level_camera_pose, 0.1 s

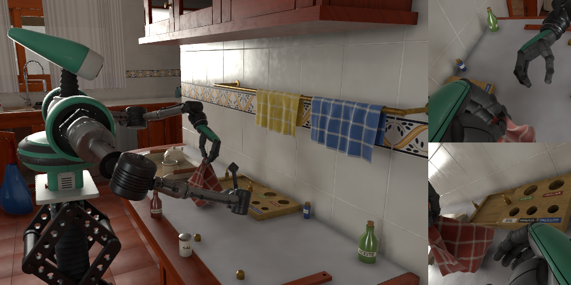R 14 468 1157, -69 33 65, 71 12 69, 32, tips 15 23 125, 21 70 125, 4 70 125, -12 70 121, -27 73 109. L -36 380 1299, -22 93 -28, -91 -9 40, 0, tips 17 -53 119, 24 -59 127, 3 -52 125, -13 -49 122, -28 -51 109. Base. Camera 591, 0 23 97, 100 1 0
R504617539431533565571512569032t500500500i500500500m500500500r500500500l500500500 L491595575478593472409491540000t500500500i500500500m500500500r500500500l500500500 B500500500

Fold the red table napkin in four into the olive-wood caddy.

R502615548427520566568508573032 Lt504478486i495526489m501508496
